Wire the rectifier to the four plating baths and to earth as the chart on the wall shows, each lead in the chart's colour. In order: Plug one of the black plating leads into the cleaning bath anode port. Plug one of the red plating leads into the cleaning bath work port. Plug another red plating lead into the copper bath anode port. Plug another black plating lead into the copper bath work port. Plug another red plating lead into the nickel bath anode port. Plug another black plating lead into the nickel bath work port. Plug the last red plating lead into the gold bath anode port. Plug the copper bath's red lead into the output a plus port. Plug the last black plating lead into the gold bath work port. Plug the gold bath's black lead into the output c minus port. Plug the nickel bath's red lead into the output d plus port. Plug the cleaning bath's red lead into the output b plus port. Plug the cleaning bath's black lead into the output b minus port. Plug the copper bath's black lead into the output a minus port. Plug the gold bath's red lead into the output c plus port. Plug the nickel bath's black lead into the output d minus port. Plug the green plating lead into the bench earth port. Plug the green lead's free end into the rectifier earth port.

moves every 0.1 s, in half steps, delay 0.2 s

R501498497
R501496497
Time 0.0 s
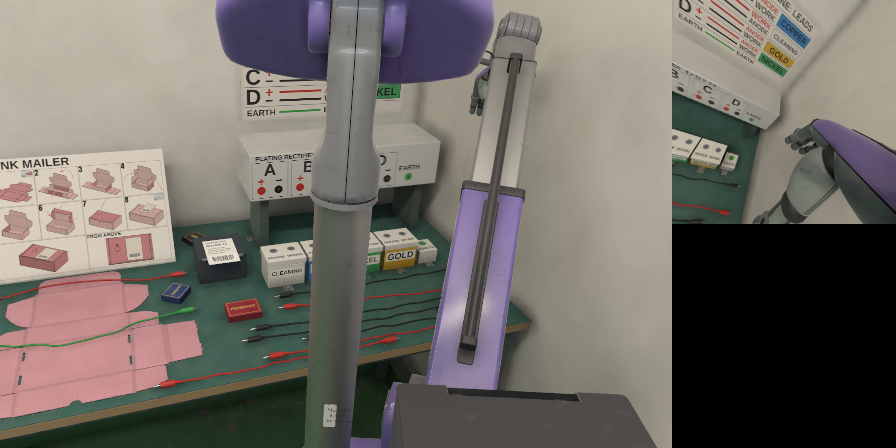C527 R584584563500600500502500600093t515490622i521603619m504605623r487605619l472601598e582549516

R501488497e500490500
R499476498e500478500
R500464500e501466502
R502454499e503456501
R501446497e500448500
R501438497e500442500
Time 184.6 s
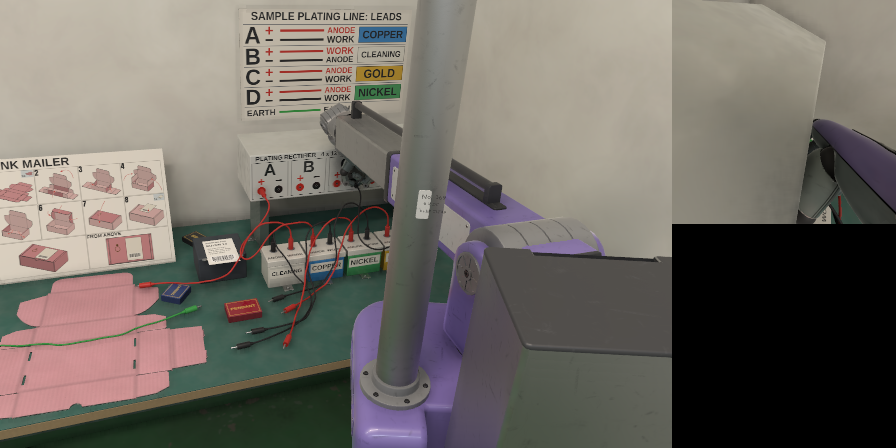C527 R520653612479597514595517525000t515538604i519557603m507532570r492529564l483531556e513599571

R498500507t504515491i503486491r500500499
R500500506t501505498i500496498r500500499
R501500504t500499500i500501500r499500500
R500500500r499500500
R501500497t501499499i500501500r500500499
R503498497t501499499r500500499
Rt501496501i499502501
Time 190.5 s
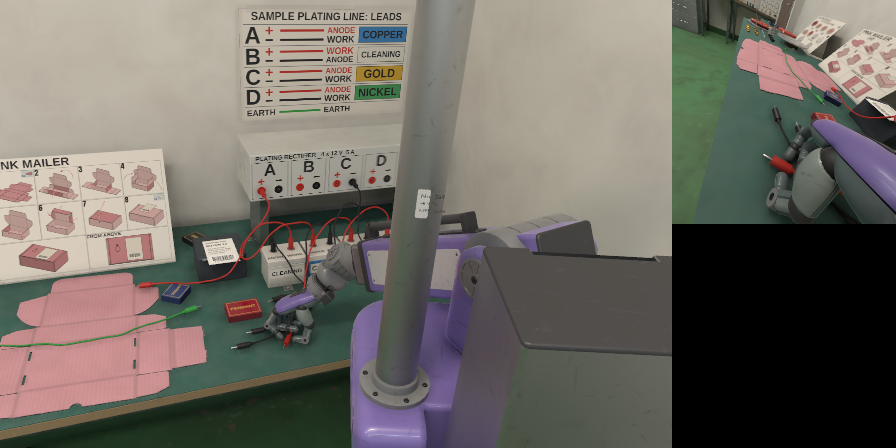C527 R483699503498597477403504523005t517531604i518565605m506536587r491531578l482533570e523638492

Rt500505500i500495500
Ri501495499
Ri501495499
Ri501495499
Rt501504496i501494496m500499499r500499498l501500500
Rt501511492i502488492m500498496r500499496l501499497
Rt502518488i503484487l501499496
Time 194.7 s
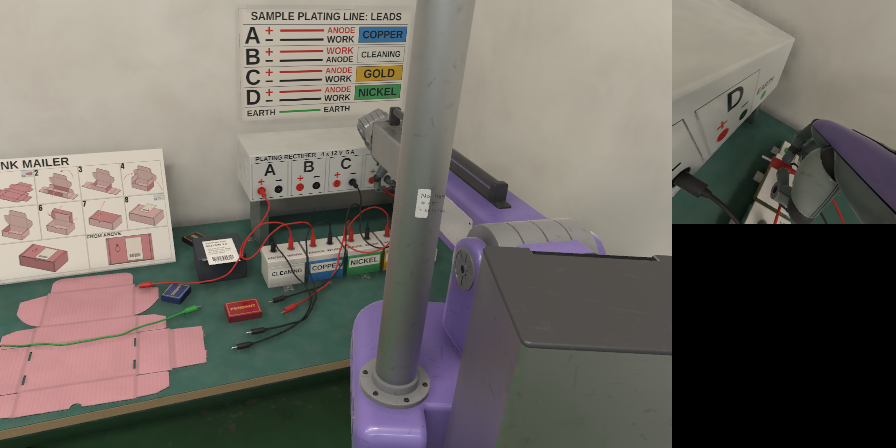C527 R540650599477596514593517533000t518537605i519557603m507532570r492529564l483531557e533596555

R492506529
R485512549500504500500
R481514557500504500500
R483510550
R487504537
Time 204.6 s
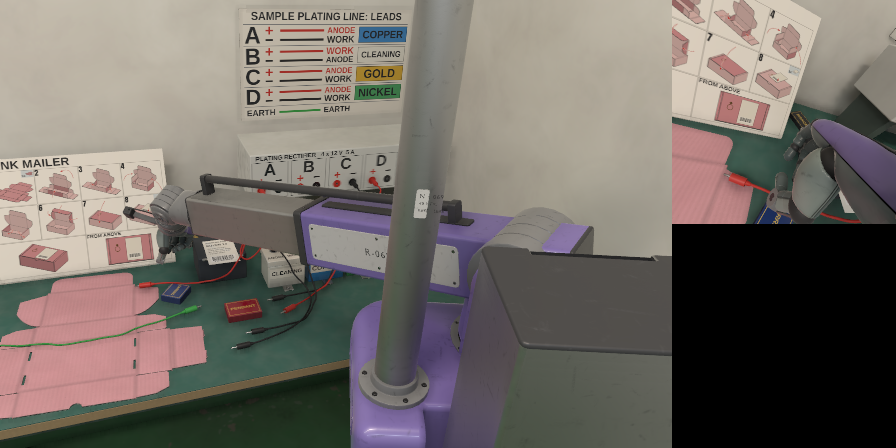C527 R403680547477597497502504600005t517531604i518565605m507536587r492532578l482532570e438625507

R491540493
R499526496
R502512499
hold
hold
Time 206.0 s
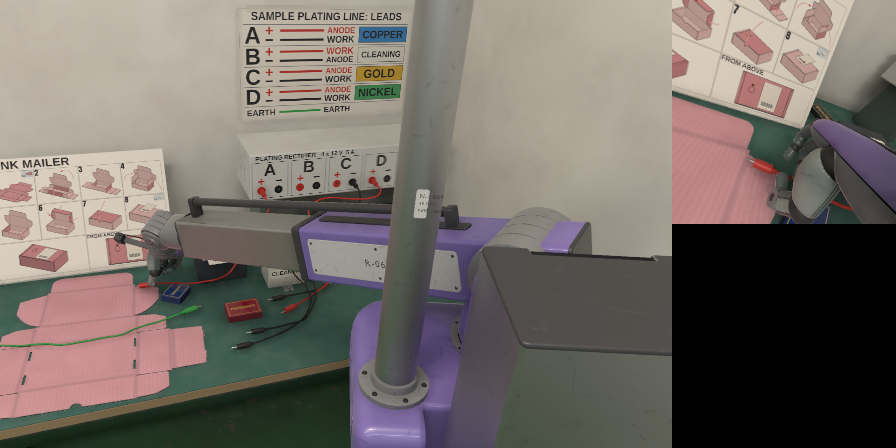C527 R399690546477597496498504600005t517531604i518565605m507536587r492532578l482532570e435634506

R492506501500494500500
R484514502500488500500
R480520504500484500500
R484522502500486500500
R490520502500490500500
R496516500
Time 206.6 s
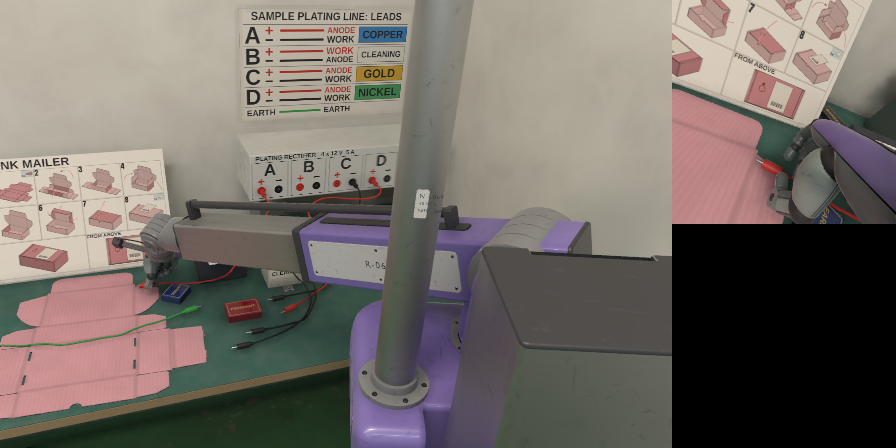C527 R395694547478597494489504599005t517531604i518565605m507536587r492532578l482532570e433638509

R500512500
R502508499
R502506499
hold
hold
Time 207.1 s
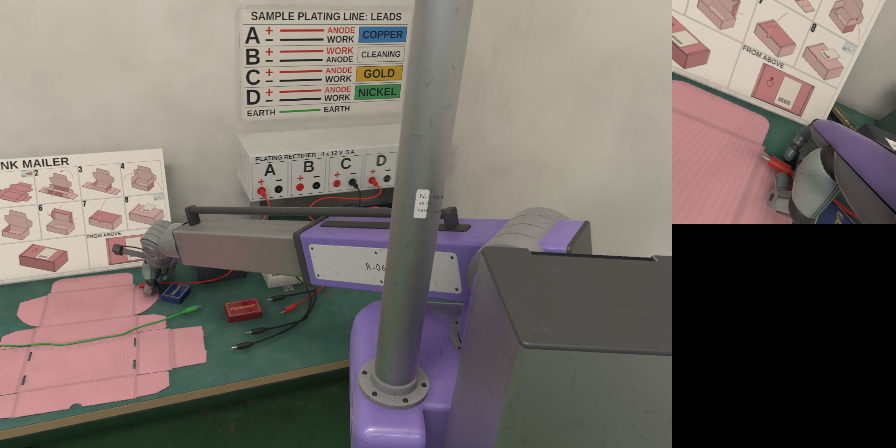C527 R395698547478597493487504599005t517531604i518565605m507536587r492532578l482532570e433641509

hold
R502500499
hold
hold
hold
hold
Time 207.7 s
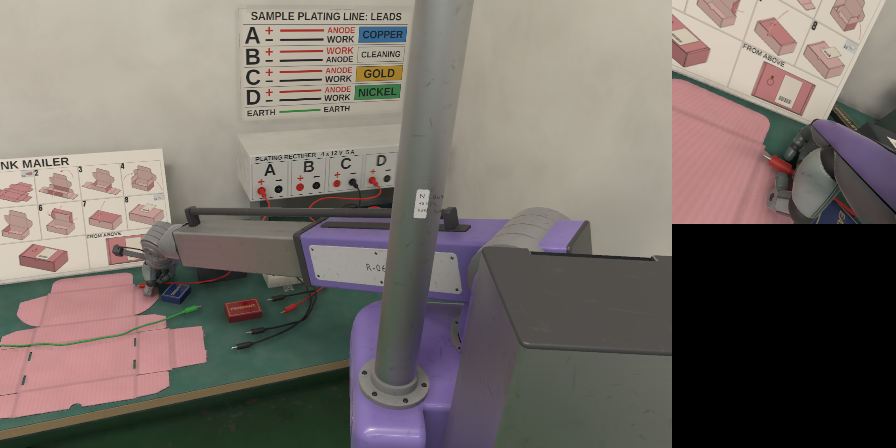C527 R395698547478597493487504599005t517531604i518565605m507536587r492532578l482532570e433641509

R502500499
R502502499t501500500
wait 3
Rt500503500i501497499
R500500500t500505500i501495499
hold
Ri500496500
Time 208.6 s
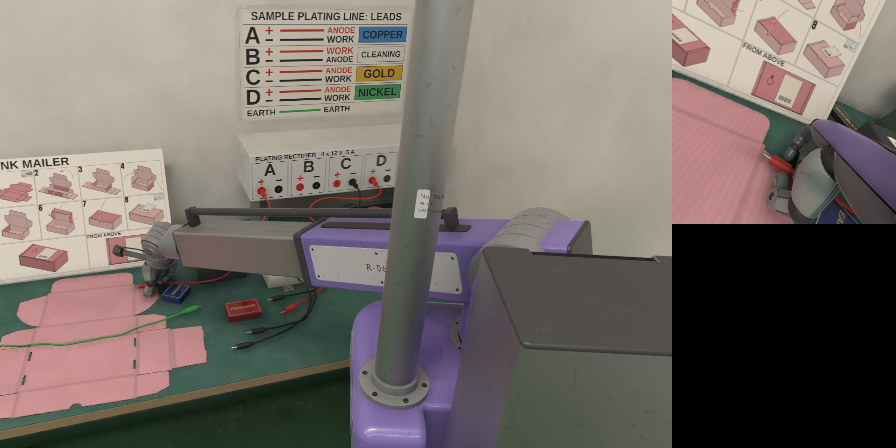C527 R395699547478597493487504599004t518531603i519563605m507536587r492532578l482532570e433641509

Rt500500501i500496500
Rt500501499i500497498m500500499
Rt501508495i502490493m500499497r500499496l501500497
Rt502516491i504485488m500498496l501499496
Ri503486490m500498496r500499496l502499496
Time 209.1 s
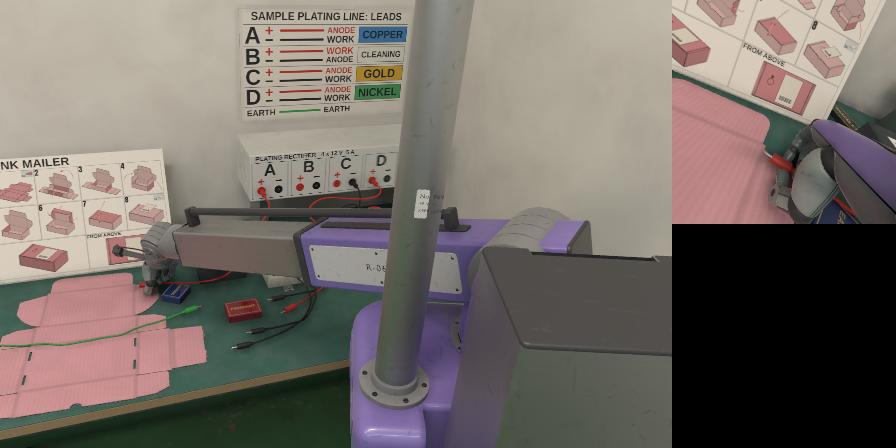C527 R394699547478597493487504599000t518534603i519559604m507536586r492532578l482532570e433642509

Rt501512495i503488493m500498496r500499496l502499496
R502494499t501512495m500498496r500499496l502500496
R501490497m500499496r500499496l501499496
R506478493t500508496i502491495m500499496r500499496l501499496
R509462486t500507496m500499496r500499496l500499496
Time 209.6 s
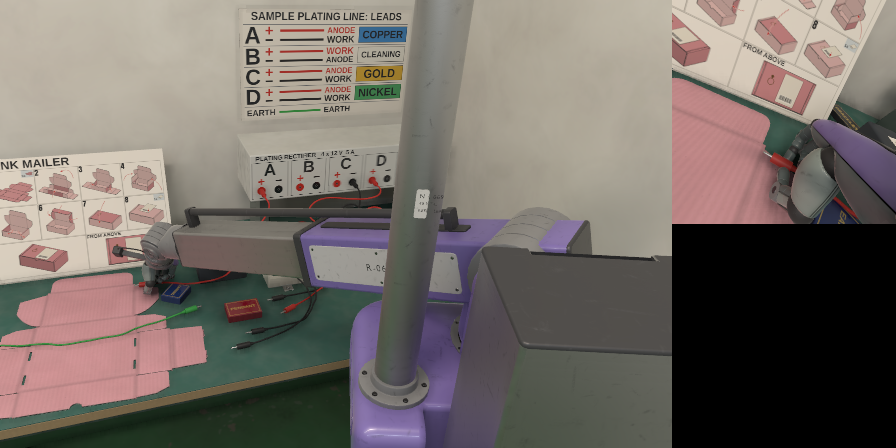C527 R395698547478597493487504599000t518537603i519558603m507533580r492530572l484531563e433641509

R517442476i502491495m500499496r500499496
R523426465m500499496r500499496
R533418457m500500496r500499496l500501499
R539414451t501509495i501489493r500500496
R544414448t502511493i502487491m500500497l500501499
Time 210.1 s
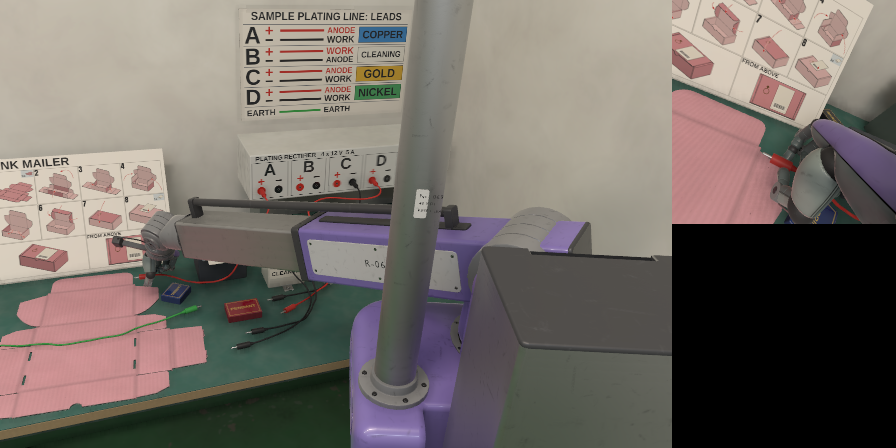C527 R398687541478597494487504599000t517537603i520558604m507532574r492528567l483530558e438629503

R548414447t502513492i503486490m500501498
R555418453500502500500t502515491i504484489r499501498
R561422463498506501500t502516490i503483488
R572436487496514500500t503517489i504482487
R582446513494526500500r500500498
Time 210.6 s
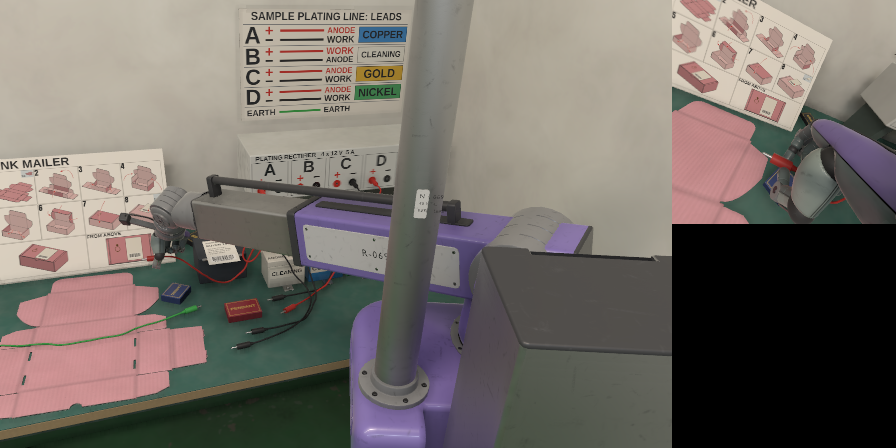C527 R409666530478597494488503599000t517537603i519558603m507533570r492529564l483531557e450611491

R594458538492538501500
R607466559490546502500
R614474573490552502500
R617476581492556501500
R617478581492558501500
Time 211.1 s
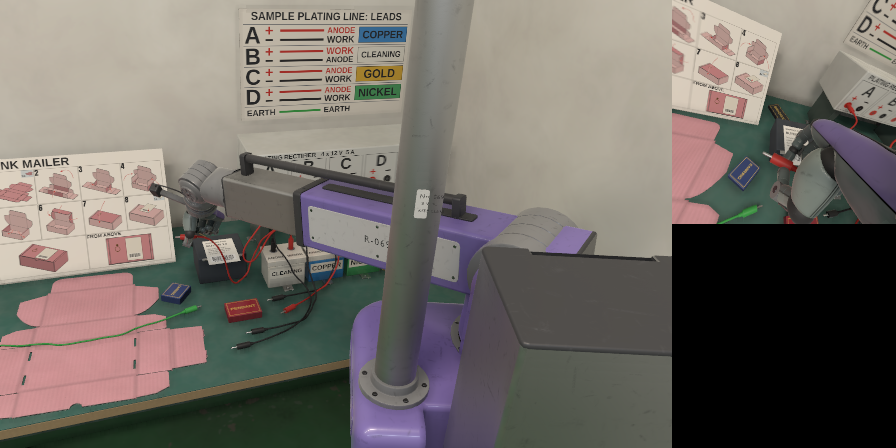C527 R431655536475597494515510598000t518537603i519558603m507533570r492529564l483531556e465601497

R617478579494558500500
R619476580494558500500
R617476579496560500500
R617476579496560500500
R617476579497560499500
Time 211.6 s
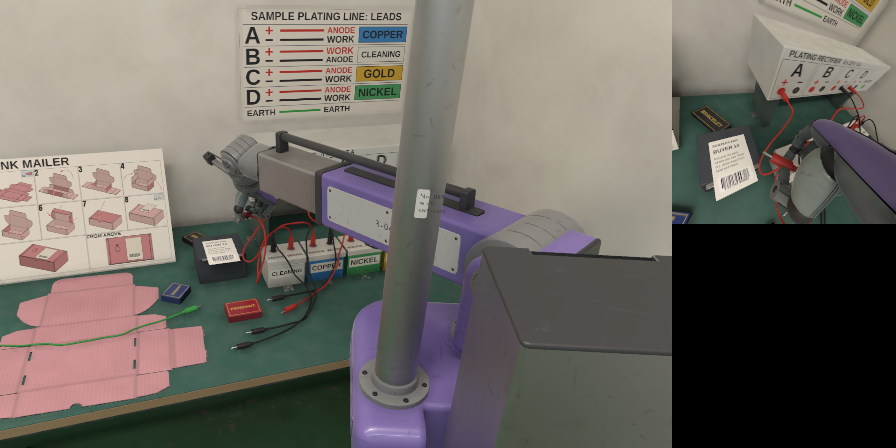C527 R459650555472596501558516580000t518537603i519558603m507533570r492529564l483531556e479596514

R609480576497556499500
R599490571497552499500
R580500563499544496500
R561510551499532496500t502515491i504484489m500500499
R537516535501520497500t502516490i504483488
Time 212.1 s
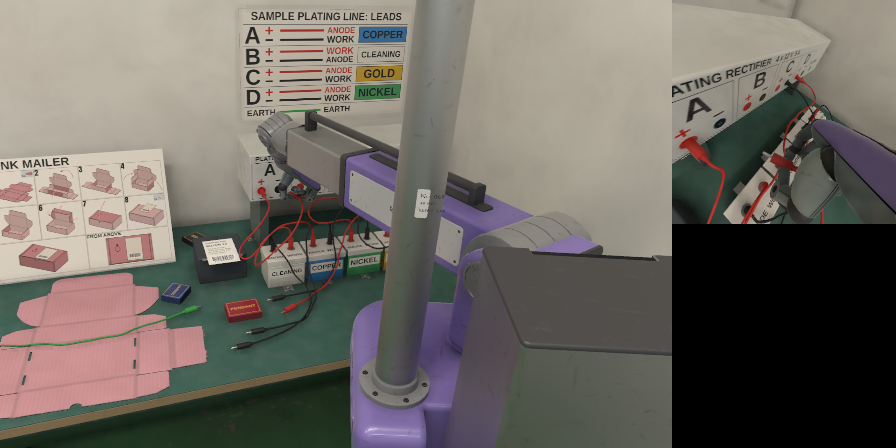C527 R485646574474596511587519545000t518537603i519558603m507533570r492529564l483531556e490592533

R517518521502510499500t502515491i504484489
R505514509t501510494i503488492l501500500
Rt501506496i502492495l501500499
Rl501500500
hold
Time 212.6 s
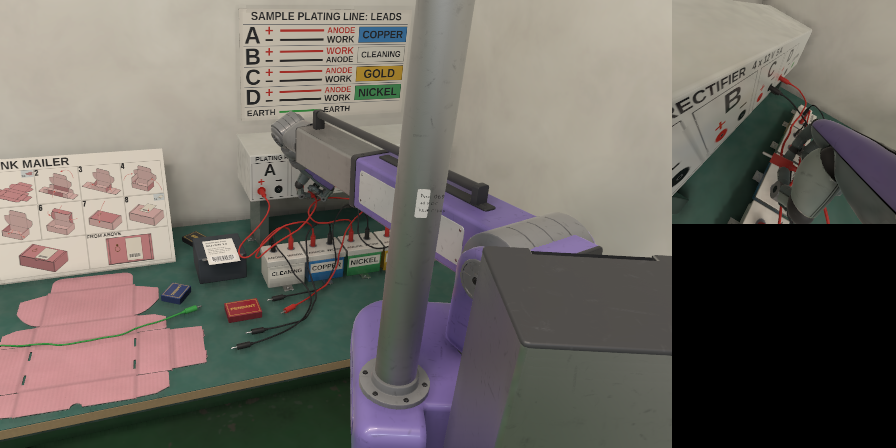C527 R491650581477596514593517533000t518537603i519558604m507533570r492529564l483531556e492596539

Ri501490494
hold
R502498499
hold
hold
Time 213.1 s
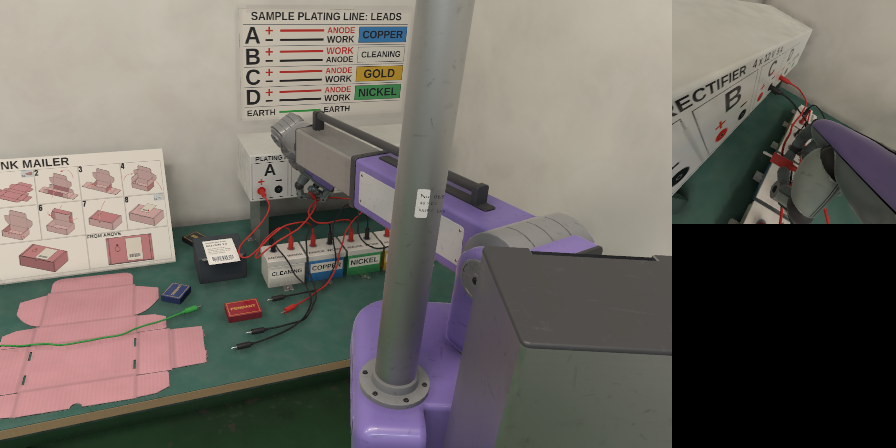C527 R491650581477596514593517533000t518537603i519559604m507533570r492529563l483531556e491596539

R496504512503500503500
R489510528508500503500
R481518544515500505500
R478520554517500506500
R480516548513500506500t500507497l500500501
R487506537508500503500t501510495i503487492
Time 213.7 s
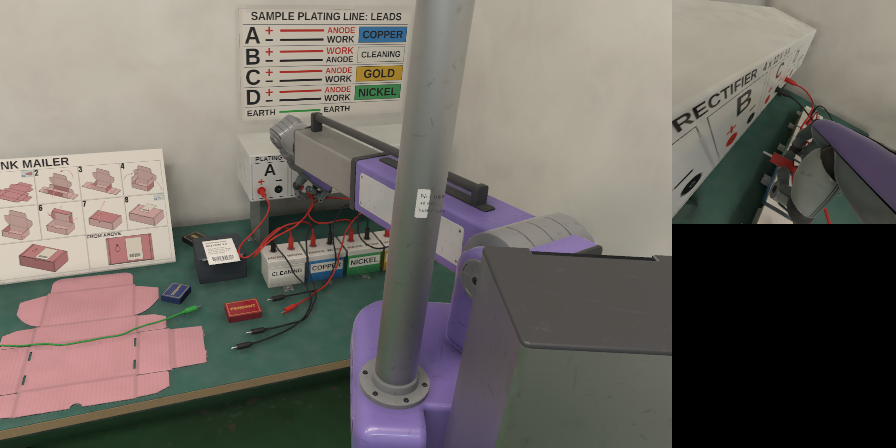C527 R488652587475595520592517534000t518537603i519559604m507533570r492529563l483531556e489600543

R491500527t501513493i503485490
R495498519t501508496i502489494
R497498514i502490494
R499498509
hold
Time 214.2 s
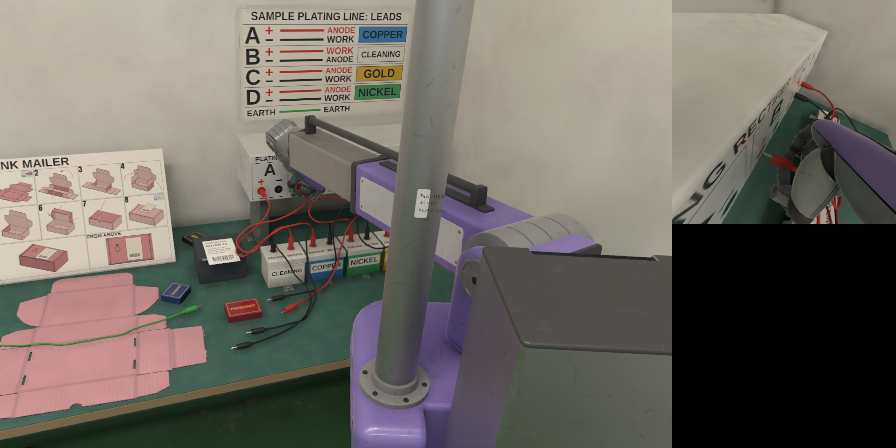C527 R485654596473593524592518535000t518537603i519558604m507533570r492529563l483531556e487602549

Rt501509495i502489493
Rt502511494i503487492
Rt502513493i503485490
Rt502515491i504484488
R499496503t503519488i505481485
R498496505500504500500t503520487i505480484
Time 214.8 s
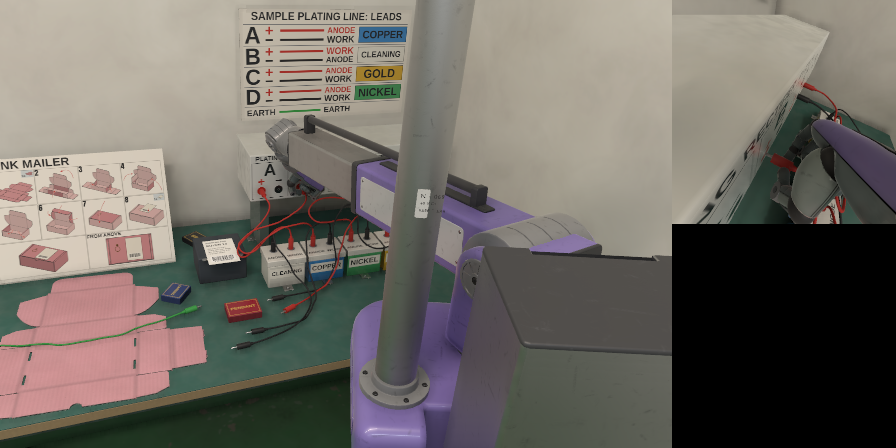C527 R485654596473593525592518535000t517537603i519558604m507533570r492529563l483531556e487602549

R497498510500508500500
R496498512499508498500
R494498513497508499500
R494496513497508499500
R495496515498508501500
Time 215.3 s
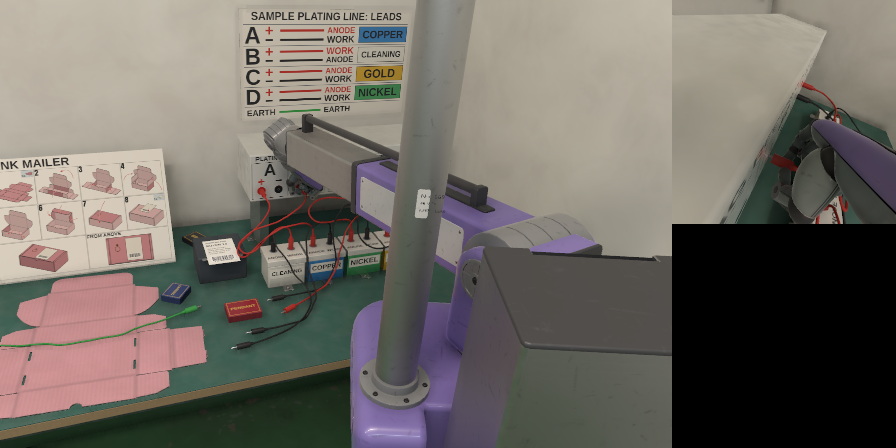C527 R484654598475593526594517531000t516538602i519558604m507533570r492529563l483531556e485602552

R494496517500508500500
R494498517500506500500
hold
R497496510497500499500
hold
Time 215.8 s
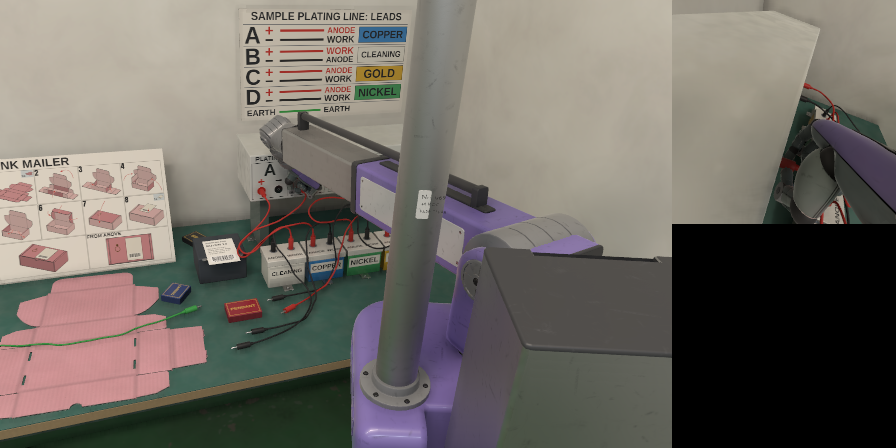C527 R483654600476593527595518524000t514539602i519558604m507533570r492529563l483531556e483602555

hold
R498496507t505514492i504484488
R500496504t501505498i501494497r500500499
R501496502t500499500i500501500r500500499
R502496499r499500500
R503496497t500498500r499500500
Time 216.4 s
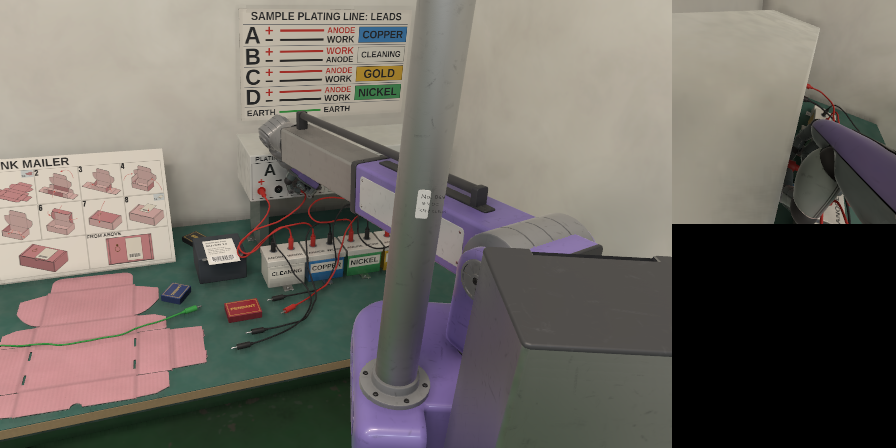C527 R483654600476594526596517524000t513539602i519560605m507533570r492529563l483531556e483602555

Ri500500499r500501500
R503494497t501497500i500502500r501500500
R503492497t501493500i499505500m500500504r500500503l500500504
R505488496t503492501i499505500m500501507r499501506l500500505
R506484493t503496501i500503500m500503510r499501506l500501509
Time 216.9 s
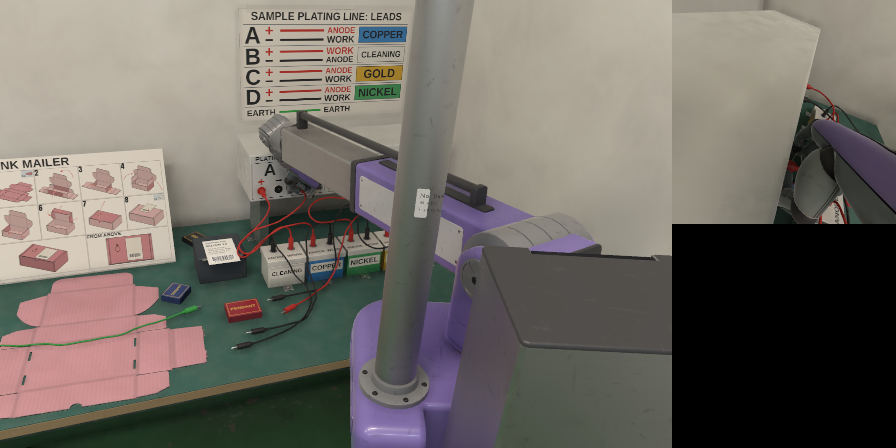C527 R484654600477594526595517524000t514534602i518563605m507533570r493529565l483531557e483601555

R508474488t502500501m499503511l500500505
R512466480t501501501i500499500r500501503l500500506
R518462469m500501503r500501503l500500505
R522464462m500501503r500501503
R519472460r500501503
